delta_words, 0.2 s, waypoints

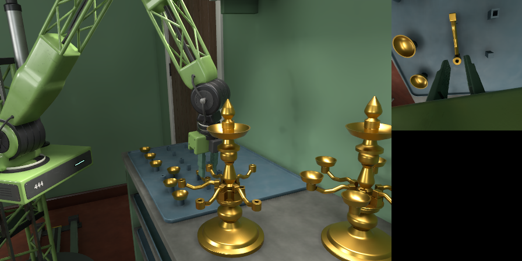R 18 359 843, -7 99 12, 86 0 50, 29. Base. Camera 1170, -1 25 97, 100 5 0

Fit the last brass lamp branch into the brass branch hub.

R down 8 tipaway 0 B500500500
